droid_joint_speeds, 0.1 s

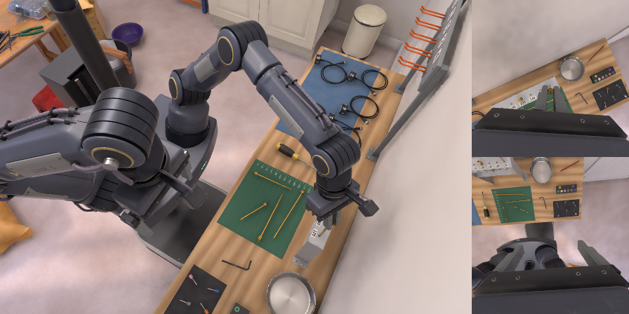R joints -4 0 26 75 -19 114 24, 320 -200 548, 0 0 -100, 0 -100 0, 110. L joints -31 45 -9 60 -11 63 -4, 612 -10 342, 29 -17 -94, -51 -86 0, 11. Torso joints 575. Base. Camera 523 -299 1036, -25 42 -87, 87 49 -1

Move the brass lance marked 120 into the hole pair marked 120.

[0.00, 0.00, 0.00, 0.00, 0.00, 0.00, 0.00, 0.00, 0.04, 0.07, 0.00, 0.30, -0.02, -0.37, 0.03, 1.00, 0.000, 0.000, 0.000, 0.00]
